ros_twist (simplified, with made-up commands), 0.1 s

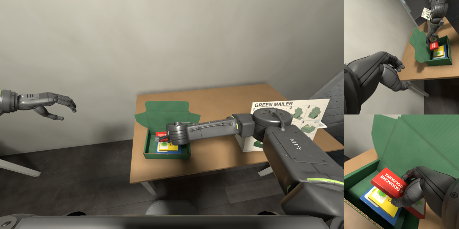R 445 21 130, -1 13 -99, 99 10 0, 48, tips 13 9 104, 17 69 105, 4 69 105, -10 68 102, -23 68 92. L 416 394 343, 17 -20 -97, -62 74 -26, 36, tips 13 -15 104, 18 -63 105, 4 -63 105, -11 -64 102, -23 -66 92. Base. Head 0 49. Camera 132 2 664, 66 0 -75, 0 -100 0

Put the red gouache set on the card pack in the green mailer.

right_twist: {linear: {x: 0.038, y: 0.002, z: -0.090}, angular: {x: 0.00, y: 0.00, z: 0.00}}
right_gripper: {position: 0.033}
right_thumb: {thumb_x: 0.000, thumb_y: 0.000, thumb_z: 0.000}
right_index: {index_x: 0.000, index_y: 0.000, index_z: 0.000}
right_middle: {middle_x: 0.000, middle_y: 0.000, middle_z: 0.000}
right_ring: {ring_x: 0.000, ring_y: 0.000, ring_z: 0.000}
right_little: {little_x: 0.000, little_y: 0.000, little_z: 0.000}
left_twist: {linear: {x: 0.000, y: 0.000, z: 0.000}, angular: {x: 0.00, y: 0.00, z: 0.00}}
left_gripper: {position: 0.036}
left_thumb: {thumb_x: 0.000, thumb_y: 0.000, thumb_z: 0.000}
left_index: {index_x: 0.000, index_y: 0.000, index_z: 0.000}
left_middle: {middle_x: 0.000, middle_y: 0.000, middle_z: 0.000}
left_ring: {ring_x: 0.000, ring_y: 0.000, ring_z: 0.000}
left_little: {little_x: 0.000, little_y: 0.000, little_z: 0.000}
cmd_vel: {linear: {x: 0.000, y: 0.000}, angular: {z: 0.00}}
head: {pan: 0.00, tilt: 0.00}
